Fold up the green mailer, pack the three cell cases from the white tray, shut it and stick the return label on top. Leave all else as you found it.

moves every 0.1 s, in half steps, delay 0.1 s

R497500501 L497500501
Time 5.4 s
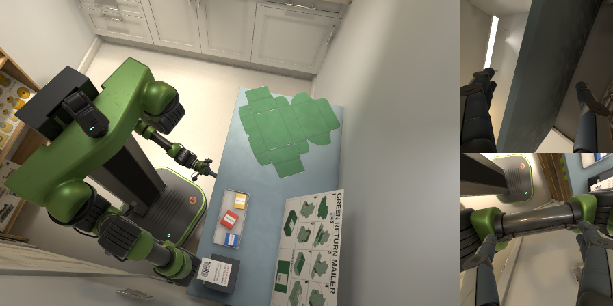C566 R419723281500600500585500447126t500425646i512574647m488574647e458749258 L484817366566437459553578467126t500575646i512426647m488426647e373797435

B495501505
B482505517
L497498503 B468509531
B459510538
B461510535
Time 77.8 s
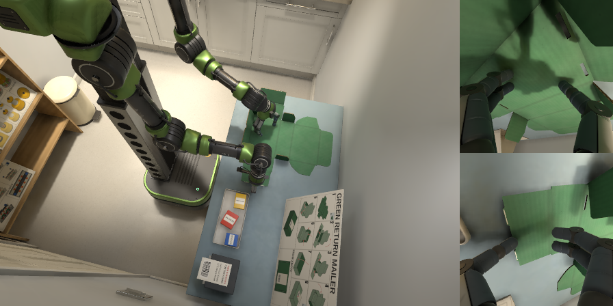C566 R528793353508594533521466592049t500464631i512530631m488530631e444722367 L543794413511597477584504555072t500545645i512456646m488456646e458724471

R507456526t500510498
R510454538t500511497 Lt500492501
R514456550t500511497
R515464563t500511497
R515474563t500510498
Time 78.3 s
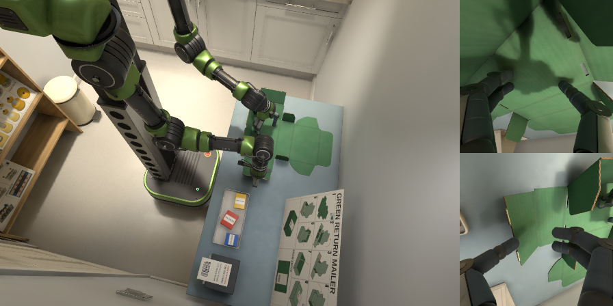C566 R529784357508594532521467592045t500468629i512530631m488530631e444722368 L543794413512597477584503555072t500545646i512456646m488456646e458723471

R505488521504500500500t500508499
R493504468506500500500t500503501
R485532426511500500500t500500501 Li500511501
R481558412511500498500t500494502 Lt500494500
R484576432514500497500t500493502
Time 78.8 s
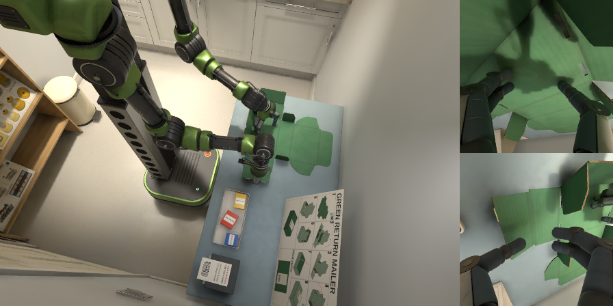C566 R529783356508593535521464591037t500476628i512530631m488530631e444722368 L543794413512596476584503555071t500544646i512455647m488456646e458724471

R490576462515500495500t500494501
R502556505514500497500 Lt500494500
R511532540510500497500t500498500 Lt500494500
R517514564 Li500512500
R517504570 Lt500495500
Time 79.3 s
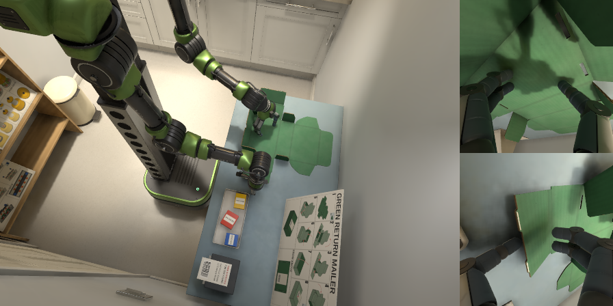C566 R528795353510589544520455587044t500469629i512530631m488530631e444722365 L543794413511597476584503555071t500544645i512455647m488456646e458724471

R513492556
R510476538497500501500
R507454526500500500500
R507438526504500500500 Lt500495501i500512501
R510426536512500496500t500501500
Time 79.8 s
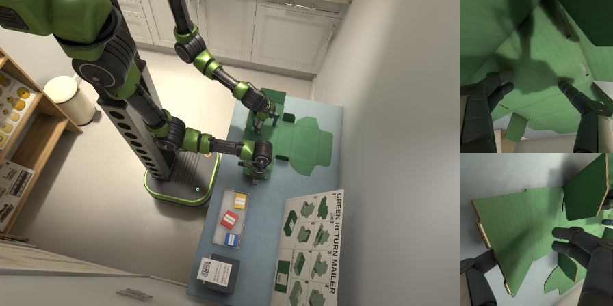C566 R530791363510590543520456587045t500468630i512530631m488530631e444722368 L543794413511597476584503555072t500545645i512456646m488456646e458724471

R512420547520500492500i500499500m500499500
R514422561525500490500t500504499i500497499m500497499 Li500512501
R517428570526498488500t500506497i500495498m500496498
R518442579528498489500t500509496i500494498m500494498
R520456584528498487500t500506498m500496499
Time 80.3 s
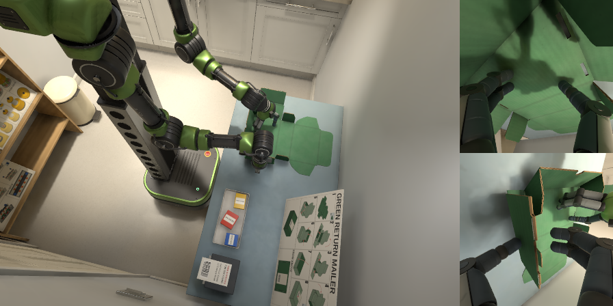C566 R533776373515582555517443581039t500471628i512527630m488527630e442722368 L543794413512597477584503555072t500545646i512456646m488456646e458724471

R523474589528498487500t500503500i500498500m500498500
R521486582526498488500
R509480533510500495500t500499501i500501501m500501501
R496466477497502503500t500497502i500503501m500503501
R487450442487502506500t500496502i500504501m500504501 Li500512501
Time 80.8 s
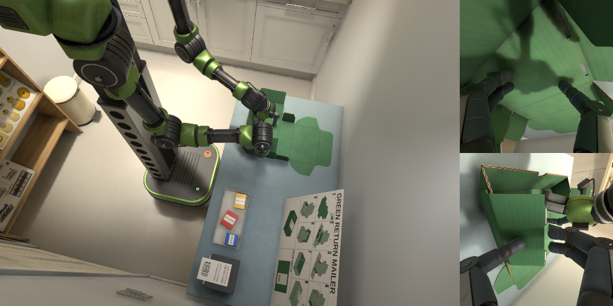C566 R536770387520573566512431572033t500475628i512524630m488524630e441722370 L543794413512596476584503555072t500545646i512456646m488456646e458724471

R487442436489500507500
R488436440492500505500t500497501
R494440447492500505500t500496500i500503500m500503500
R513460458483500506500t500498500
R536486471473500509500
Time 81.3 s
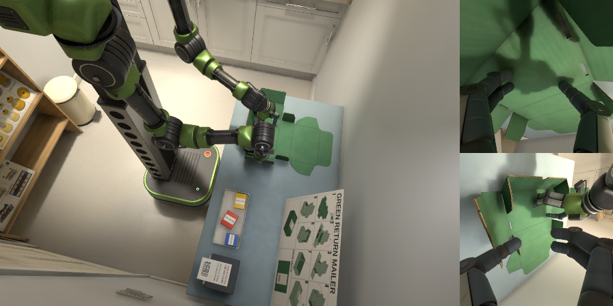C566 R533758375518578560515437576043t500469630i512529630m488529630e443722368 L543794413512596476584503555072t500545646i512456646m488456646e458724471

R555508484466502511500 Lt500495500
R560516488464502510500
R545514493474502507500
R527508495
Lt500496501
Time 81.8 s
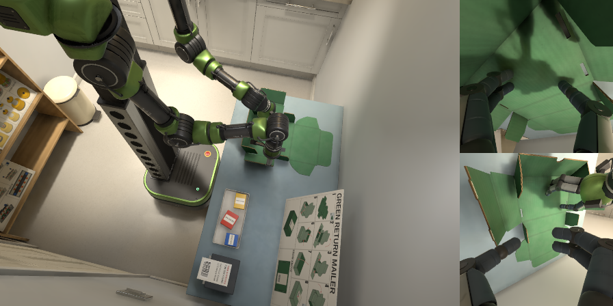C566 R542760372513589544519455587045t500469630i512530630m488530630e453719369 L543794413511597476584504555072t500544645i512456647m488456646e458724471

hold
hold
hold
Rt500495506i500505506m500505506
Rt500481514i500519514m500519514
Rt500466516i500534516m500534516
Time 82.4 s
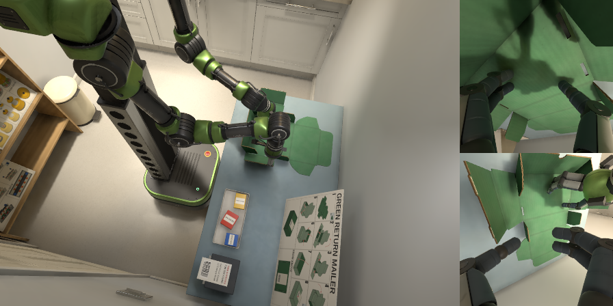C566 R543760371513590542519456588047t500468631i512531632m488531631e455719369 L543794413511596476584503555072t500545646i512456647m488456646e458724471

Rt500466511i500537510m500537510 Lt500496500
Rm500524503
Rt500488499m500511499
Rt500494498
hold
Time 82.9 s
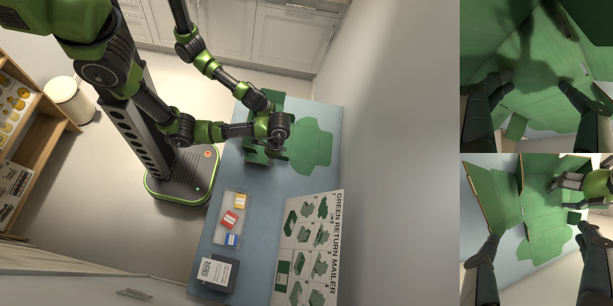C566 R543760371513590542519456588126t500428647i512573647m488572647e455719369 L543794413511596476584504555072t500545645i512456647m488456646e458724471

Rt500503499i500496499m500495500
R512500496496500500500t500512500i500488499m500487500
R524500494492500504500t500512500
R533502491490500505500t500511500i500490500m500494500
R536502490487500506500t500508501i500495501m500495501 Lt500496501
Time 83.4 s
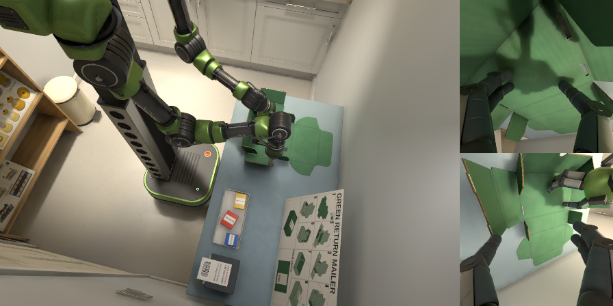C566 R544760371513590541519457588111t500435646i512563647m488562647e456718369 L543794413511596476584504554072t500545645i512456647m488456646e458724471

R538502489488500504500t500502500i500497500m500497500
R538502489488500504500t500507501i500494501m500493501
R538502489488500504500t500515501i500488501m500488501
R538502489488500504500t500502500i500498500m500499500 Li500511500
R538504489487500506500t500494499i500504499m500504499
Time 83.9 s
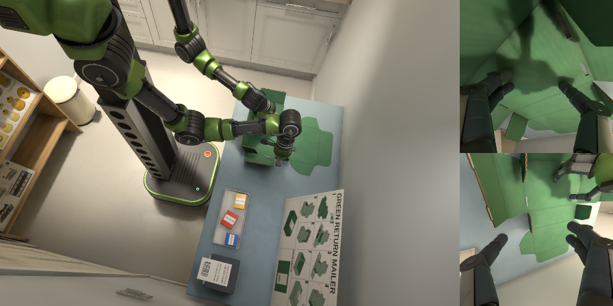C566 R551760368510594534521465591091t500447647i512555647m488554647e464715369 L543794413511596476584503555072t500545646i512456647m488456646e458724471

R539502487487500506500
R537502486487500506500i500504499
R535504487488500504500t500503500i500496500m500496500
R526508493t500511500i500488500m500488500
R517514500t500511500i500488500m500488500
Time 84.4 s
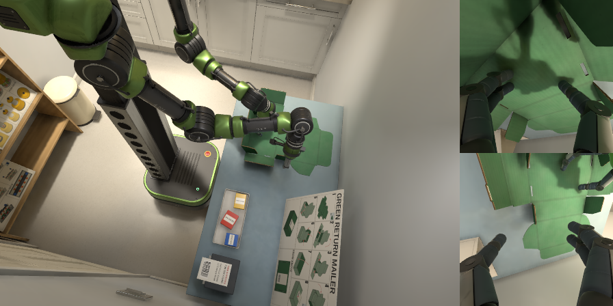C566 R558761366506597525522474594098t500442646i512557647m488557647e473710370 L543794413512597477584503555072t500545646i512456646m488456646e457724471

R508518503t500511500i500490500m500490500
R502520505
R502520505t500502500 Lt500497500
R502522505t500506500i500494500m500494500 Li500511501
R502522505t500515498i500488499m500488499
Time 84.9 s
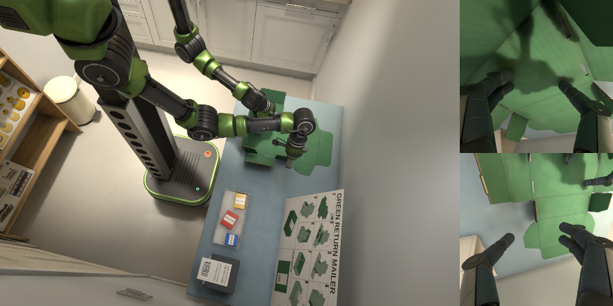C566 R560764366506597524522476595072t500455646i512544647m488544647e475709371 L543794413512597477584503555072t500545645i512456646m488456646e457724471

R502520505t500500499i500501500m500500499
R502520505t500496500i500504500m500504500 Lt500497501
R502522505
R502522505
R502522505t500505500i500495500m500495500
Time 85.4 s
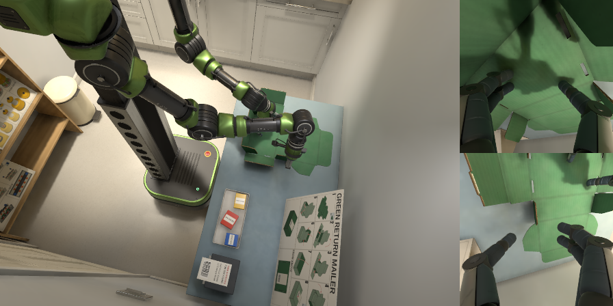C566 R560768367506597524522476595068t500457645i512542647m488542646e475709371 L543794413511597476584503555072t500545645i512456646m488456646e458724471

R502522505t500512500i500488500m500488500
R502524505t500512500i500488500m500488500
R502526505t500503500i500498500m500498500
R502528505t500508498i500494499m500494499
R502528507t500503500i500497500m500497500
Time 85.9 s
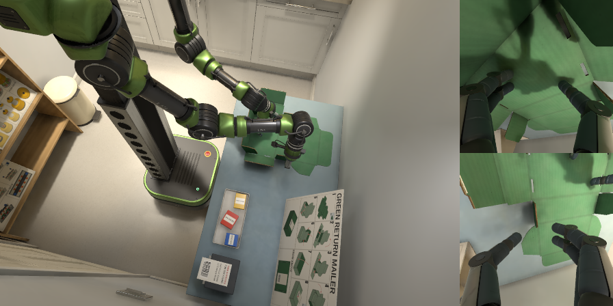C566 R560772368506597524522476595048t500467646i512533647m488533647e475708371 L543794413512596476584503555072t500545645i512456646m488456646e458724471

R502528507t500507498i500495499m500495499
R502528507t500515496i500488498m500488498
R502528507t500502500i500498500m500498500
R504528508t500506499i500494499m500494499
R502528507t500491503i500504502m500504502
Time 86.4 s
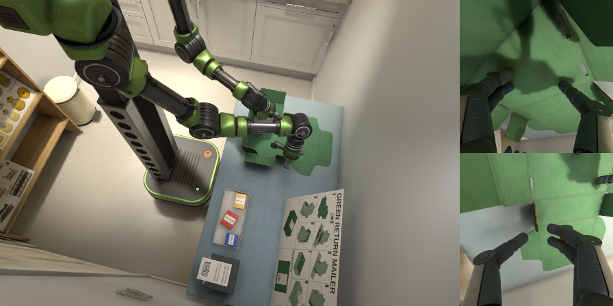C566 R561778369506597524522476595027t500479643i512524645m488524645e476708372 L543794413512596476584503555072t500545645i512456646m488456646e458724471

R504528506i500503501m500503501
R502528505t500500502i500498501m500498501
R502530507i500495500m500495500
R504534508
R503536510t500504500i500495500m500495500
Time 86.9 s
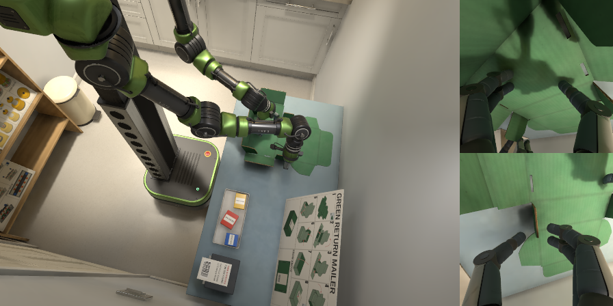C566 R561783371506597524522476595031t500475646i512524647m488524647e478707372 L543794413512596476584503555072t500545645i512456646m488456646e458724471

R503536510t500506498i500496499m500496499
R503536510t500502500i500498500m500498500 Lt500498501
R504536508t500505498i500497499m500497499 Li500511502
Rt500499501i500501501m500501501
R501516503i500500501m500500501
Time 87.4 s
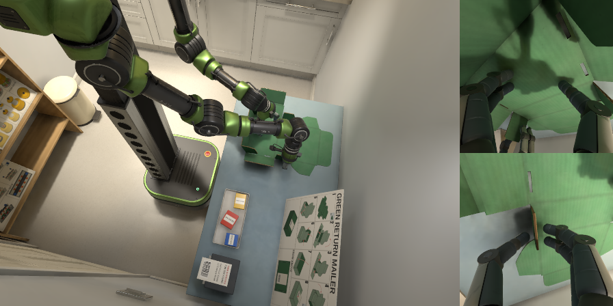C566 R561790373506597524522476595021t500481645i512519646m488519646e481705373 L543794413512596476584503555072t500545646i512456646m488456646e457724471

hold
Li500511501
hold
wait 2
Rt500505500i500495500m500495500 Li500510500
Ri500494500m500494500
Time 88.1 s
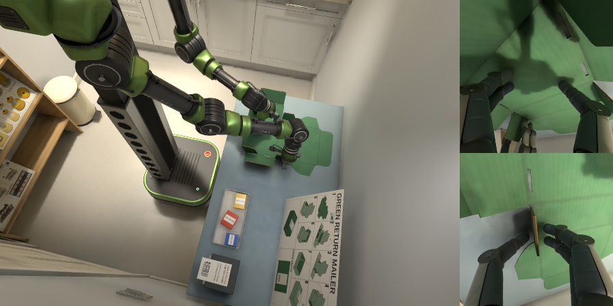C566 R562792373506597524522476595022t500480646i512519647m488519647e482704373 L543794413511597476584504554072t500545646i512456647m488456646e458724471

Rt500506500i500494500m500494500
Rt500506500i500494500m500494500
Rt500506500i500494500m500494500 Lt500498500
Rt500506500i500494500m500494500
Rt500500499i500494499m500494499
